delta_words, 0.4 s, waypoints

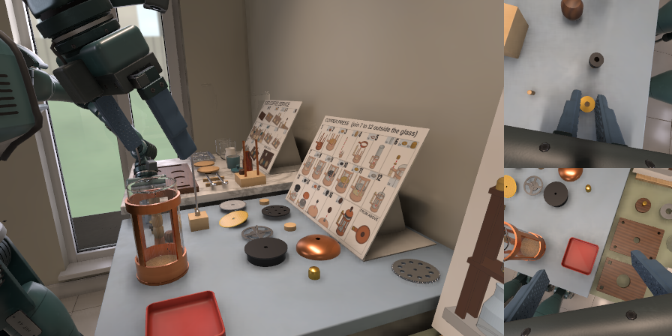R -118 56 376, 30 90 31, 73 -1 -68, 107. L -308 345 857, 14 86 -50, -96 -1 -29, 19. Base. Camera 367, -1 24 97, 100 6 0

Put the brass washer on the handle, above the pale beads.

L right 40 up 112 near 87 tipaway 0 close 6 B500500500
